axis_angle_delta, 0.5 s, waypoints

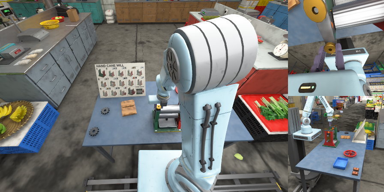R 390 83 250, 0 0 -100, 6 -100 0, 27. Base. Head 0 49. Camera 18 185 779, 65 0 -76, 0 -100 0

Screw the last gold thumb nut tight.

position: 0.0 0.0 0.0; rotation: 0.00 0.07 1.00 0.5; gripper: 4.0
base: 0.0 0.0 0.0
